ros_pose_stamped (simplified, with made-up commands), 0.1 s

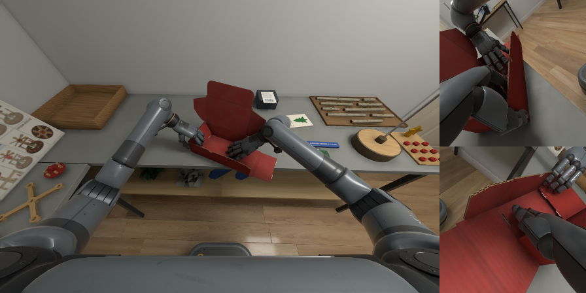R 527 -140 784, 0 -12 -99, 12 99 -12, 28, tips 59 103 74, 33 143 96, 6 153 102, -22 144 97. L 562 130 828, -2 -7 -100, 13 99 -7, 29, tips 27 -30 122, 26 -77 124, 6 -75 124, -16 -80 121. Base. Head 0 52. Camera 121 0 1371, 62 0 -78, 0 -100 0
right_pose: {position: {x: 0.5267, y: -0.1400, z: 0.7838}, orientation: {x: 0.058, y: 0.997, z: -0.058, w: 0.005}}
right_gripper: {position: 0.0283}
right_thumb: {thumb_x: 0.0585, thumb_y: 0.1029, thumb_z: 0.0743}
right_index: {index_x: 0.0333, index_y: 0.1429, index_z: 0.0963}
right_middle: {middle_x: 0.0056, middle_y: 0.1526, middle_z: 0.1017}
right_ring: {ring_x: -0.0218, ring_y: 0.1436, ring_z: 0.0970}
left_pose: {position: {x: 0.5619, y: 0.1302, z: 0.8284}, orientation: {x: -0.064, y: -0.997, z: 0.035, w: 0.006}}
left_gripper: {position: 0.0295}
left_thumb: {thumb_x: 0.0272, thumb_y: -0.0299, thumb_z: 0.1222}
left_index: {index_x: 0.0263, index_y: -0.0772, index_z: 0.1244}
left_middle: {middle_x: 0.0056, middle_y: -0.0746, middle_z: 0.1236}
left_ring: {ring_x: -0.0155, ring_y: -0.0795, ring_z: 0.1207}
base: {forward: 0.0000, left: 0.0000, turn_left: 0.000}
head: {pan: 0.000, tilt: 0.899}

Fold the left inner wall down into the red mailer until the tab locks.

right_pose: {position: {x: 0.5189, y: -0.1476, z: 0.7610}, orientation: {x: 0.037, y: 0.993, z: -0.110, w: -0.026}}
right_gripper: {position: 0.0138}
right_thumb: {thumb_x: 0.0584, thumb_y: 0.1030, thumb_z: 0.0743}
right_index: {index_x: 0.0331, index_y: 0.1424, index_z: 0.0966}
right_middle: {middle_x: 0.0046, middle_y: 0.1265, middle_z: 0.1228}
right_ring: {ring_x: -0.0219, ring_y: 0.1437, ring_z: 0.0970}
left_pose: {position: {x: 0.5679, y: 0.1337, z: 0.8262}, orientation: {x: -0.076, y: -0.996, z: 0.035, w: 0.007}}
left_gripper: {position: 0.0621}
left_thumb: {thumb_x: 0.0169, thumb_y: -0.0063, thumb_z: 0.1228}
left_index: {index_x: 0.0272, index_y: -0.0862, index_z: 0.1244}
left_middle: {middle_x: 0.0056, middle_y: -0.0874, middle_z: 0.1241}
left_ring: {ring_x: -0.0165, ring_y: -0.0903, ring_z: 0.1207}
base: {forward: -0.0001, left: 0.0000, turn_left: 0.001}
head: {pan: -0.001, tilt: 0.897}
